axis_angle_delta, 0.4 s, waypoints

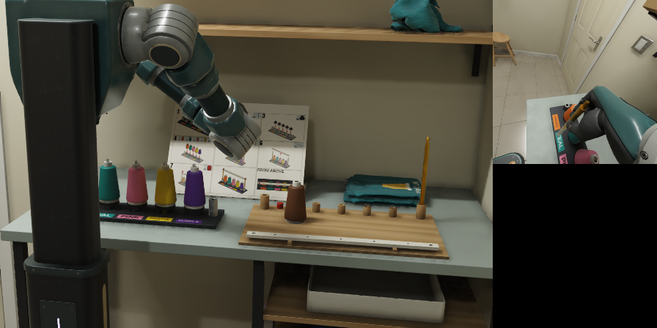R 358 127 261, -20 18 -96, 62 78 2, 2, tips 15 34 124, 16 56 125, 7 45 62, -10 42 56, -22 42 51. Base. Camera -1196 -501 602, 96 14 -26, 15 -99 2

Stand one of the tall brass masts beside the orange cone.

position: 2.8 8.5 -1.0; rotation: 0.82 -0.25 0.51 1.0; gripper: 0.0; thumb: 0.1 1.0 -0.3; index: 0.2 -1.0 -0.4; middle: 0.0 0.0 0.0; ring: 0.1 -0.1 0.1; little: 0.1 -0.1 0.1
base: 0.0 0.0 0.0
